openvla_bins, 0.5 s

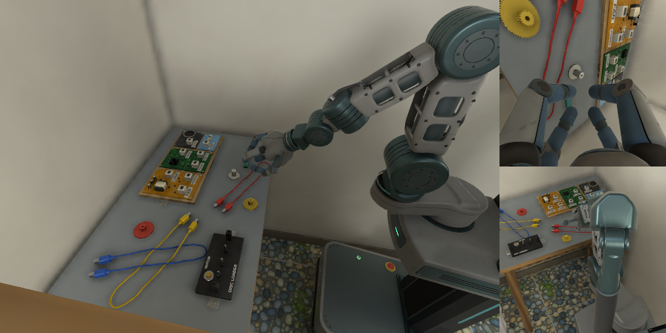R 10 -25 765, -64 27 72, -23 -96 16, 33, tips 0 -26 157, 26 0 158, 0 26 157, -26 0 157. Base. Camera 596, 3 -74 -67

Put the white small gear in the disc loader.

128 129 132 126 128 126 53 128 128 128 128 128 128 128 128 128 128 128 128 128 128 128
